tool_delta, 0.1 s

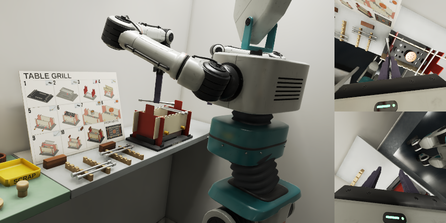R 245 213 1348, 0 100 1, -7 1 -100, 66. L -21 193 1089, 0 100 -1, 5 1 100, 7. Base. Camera 397, 2 21 98, 99 -12 0

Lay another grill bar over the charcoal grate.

R500500501500500500500 L485538506499500518493 B500500500
